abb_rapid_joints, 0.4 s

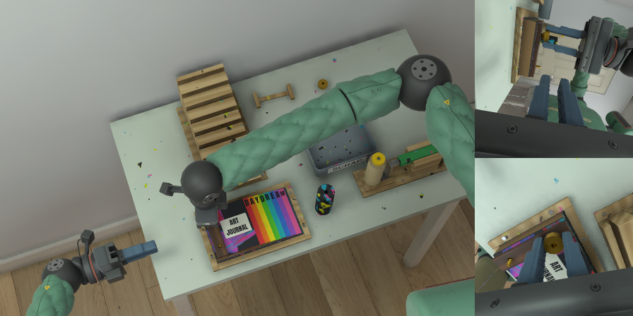R joints 87 -2 -96 98 -94 84 -156, 570 313 66, 0 -1 -100, 97 -25 1, 23. L joints 88 90 -119 108 1 70 -32, 531 460 83, 3 -100 0, 0 0 100, 12. Torso joints 613. Base. Camera -30 371 1708, 40 -9 -91, -30 -95 -4
T_ROB_R: MoveAbsJ [87.4,-1.9,-96.3,97.5,-94.1,84.3,-155.8], vmax, fine, tool0;
T_ROB_R: g_MoveTo 23.3;
T_ROB_L: MoveAbsJ [87.8,90.0,-119.0,108.2,0.7,69.9,-32.1], vmax, fine, tool0;
T_ROB_L: g_MoveTo 12.4;
Set_torso [613.0];
Set_base [0.0,0.0,0.0];

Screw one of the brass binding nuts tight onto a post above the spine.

T_ROB_R: MoveAbsJ [86.6,-1.7,-95.6,97.6,-94.8,84.8,-120.8], vmax, fine, tool0;
T_ROB_R: g_MoveTo 0.2;
